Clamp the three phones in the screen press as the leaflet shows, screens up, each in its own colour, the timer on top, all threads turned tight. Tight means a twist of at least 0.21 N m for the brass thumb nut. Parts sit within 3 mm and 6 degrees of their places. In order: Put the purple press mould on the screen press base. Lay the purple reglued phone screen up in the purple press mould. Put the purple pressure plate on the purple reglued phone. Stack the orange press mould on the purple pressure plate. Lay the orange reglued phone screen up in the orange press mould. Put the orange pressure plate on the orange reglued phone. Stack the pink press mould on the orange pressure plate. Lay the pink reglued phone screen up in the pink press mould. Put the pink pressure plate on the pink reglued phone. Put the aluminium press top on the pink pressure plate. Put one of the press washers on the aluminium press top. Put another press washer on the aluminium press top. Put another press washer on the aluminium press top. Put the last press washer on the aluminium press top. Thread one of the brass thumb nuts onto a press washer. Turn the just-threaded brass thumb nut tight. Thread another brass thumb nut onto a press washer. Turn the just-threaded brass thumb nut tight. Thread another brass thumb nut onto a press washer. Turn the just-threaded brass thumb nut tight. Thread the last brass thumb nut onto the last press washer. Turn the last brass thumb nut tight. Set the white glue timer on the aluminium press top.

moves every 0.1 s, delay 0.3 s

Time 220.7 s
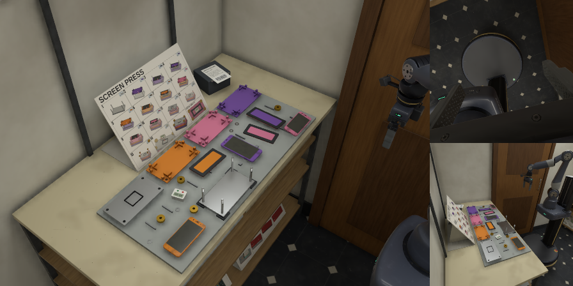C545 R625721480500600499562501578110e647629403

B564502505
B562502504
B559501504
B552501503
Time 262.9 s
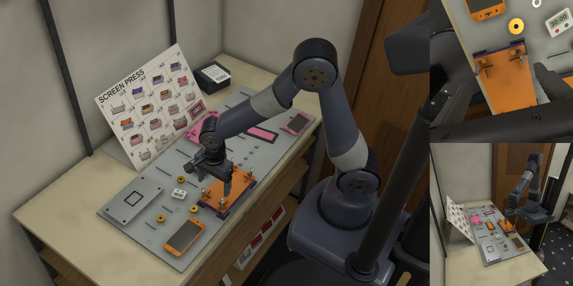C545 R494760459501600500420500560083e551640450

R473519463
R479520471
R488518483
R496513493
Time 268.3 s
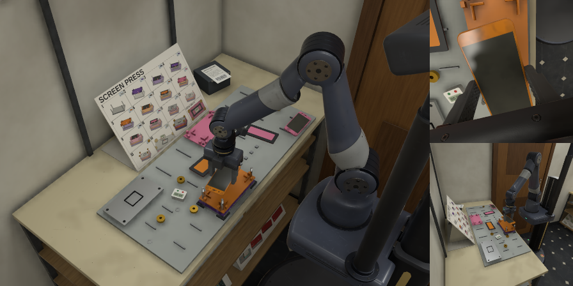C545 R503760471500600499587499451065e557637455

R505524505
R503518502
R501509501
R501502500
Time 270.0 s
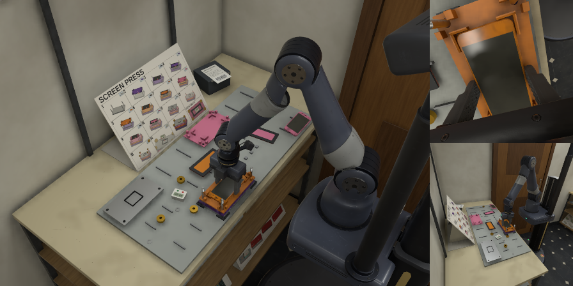C545 R507777475500600499580499440065e546644462

R501501500500500500510
R501501500500500500508
hold
hold
R501499501
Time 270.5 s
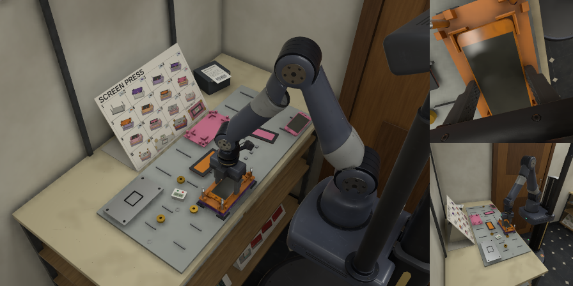C545 R507777475500600499580499440067e546644462

R501494501
R499488503
R493484514499500501500
R488485526499500502504
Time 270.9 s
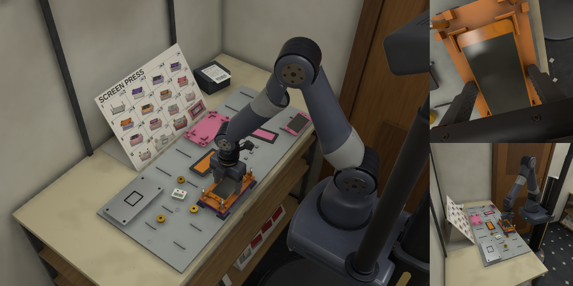C545 R507777476501600499580499440073e546644462

R484491536499501502500
R481496540498501501500
R480498542498501501500
R480499542499500502500
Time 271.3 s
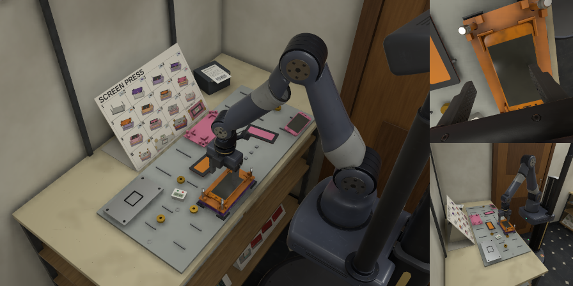C545 R503771483498600498580500440077e549643463

R482503538499500502500
R485507533
R490510522500501501500
R496511509
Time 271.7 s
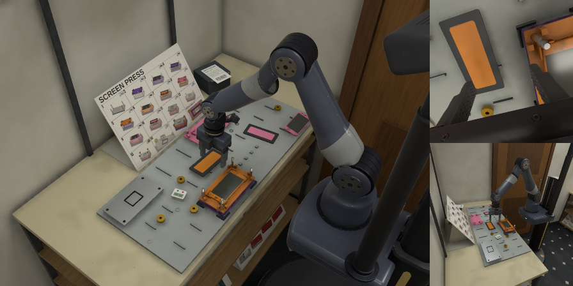C545 R494771502496600495580500439077e545648473

R500507502500500501500
hold
hold
hold
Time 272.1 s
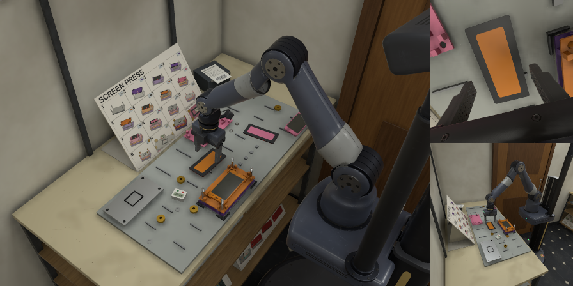C545 R490776509496600494579500439077e541655480

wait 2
R501504499
R501510499499500499500
R500516499
R500518499499500500500
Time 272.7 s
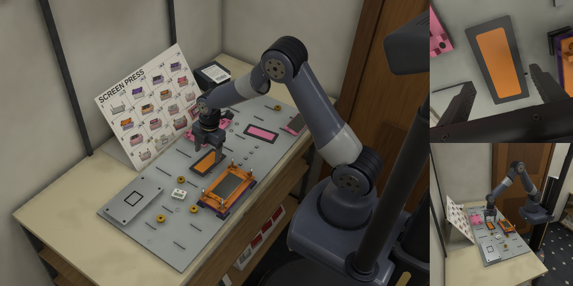C545 R490776509495600494579500439077e541655480

R500514499
R500508499
R500503499
hold
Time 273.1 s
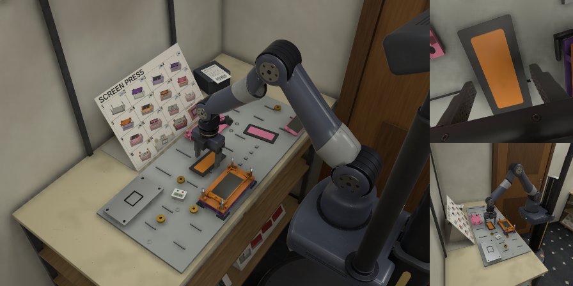C545 R490783509496600493579499439077e538659482

hold
R502500500500500500484
hold
R501499500
hold
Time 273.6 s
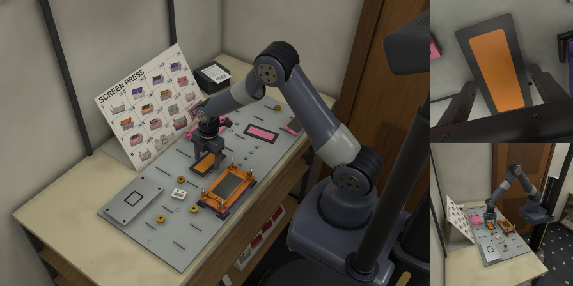C545 R489784509496600493579499439077e537660483

hold
hold
hold
hold
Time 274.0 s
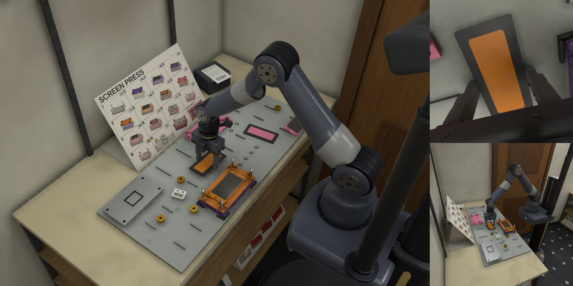C545 R490784509496600493579499439065e537660483

R501492501
R502483501
R504470500501500499500
R506459497
R509458487502499499500
R514463476502499498500
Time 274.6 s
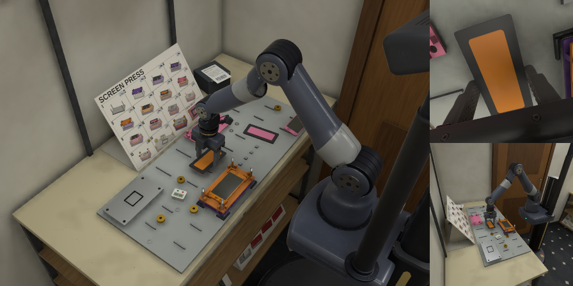C545 R490780509496600493579499439065e538658482

R518473465502499498500
R520483459502500499500
R521490456502500499500
R520495456
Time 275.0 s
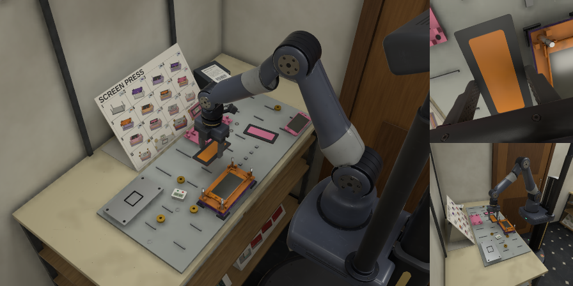C545 R494763502498600496580499439065e547647473

R518504462501499499500
R514514470
R509522480
R506526488
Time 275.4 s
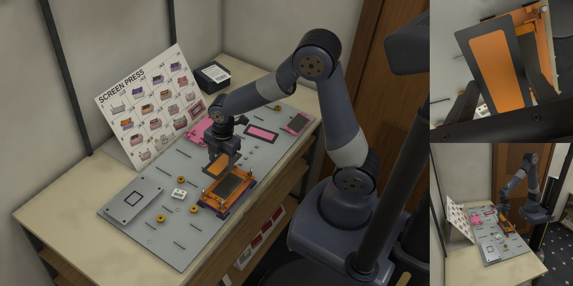C545 R503759483499600499580500440065e556639461

R503523495
R502517499500500500500
R502508500
R501502500
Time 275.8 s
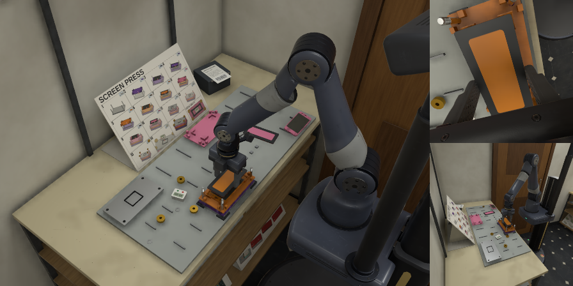C545 R506769475500600500580499440065e553640459

hold
hold
R501502500
R501505501
R501507501
